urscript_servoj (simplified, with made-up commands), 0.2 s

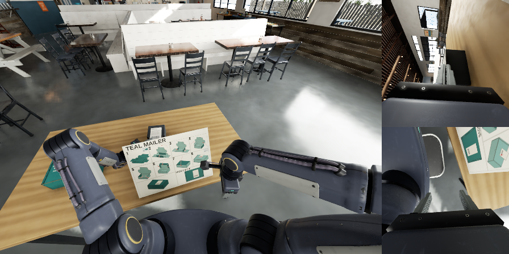R joints -47 -1 -13 135 -20 59 -41, 243 -130 212, 0 -1 -100, 100 -4 0, 70. L joints 33 58 -6 94 97 70 105, 574 265 78, 74 -66 -10, -7 7 -99, 1. Torso joints 510. Base. Head 0 46. Camera 53 1 745, 69 0 -72, 0 -100 0
right: servoj([-0.8213, -0.0223, -0.2299, 2.3603, -0.3500, 1.0329, -0.7222])
right: rq_move(93)
left: servoj([0.5684, 1.0136, -0.1014, 1.6375, 1.6903, 1.2278, 1.8247])
left: rq_move(252)
set_torso([0.510])
set_base([0.000, 0.000, 0.0000])
set_head([0.0017, 0.8012])

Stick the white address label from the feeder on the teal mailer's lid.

left: servoj([0.5687, 1.0132, -0.1017, 1.6384, 1.6902, 1.2280, 1.8243])
left: rq_move(255)
set_base([0.000, 0.000, -0.0005])
set_head([0.0032, 0.8006])
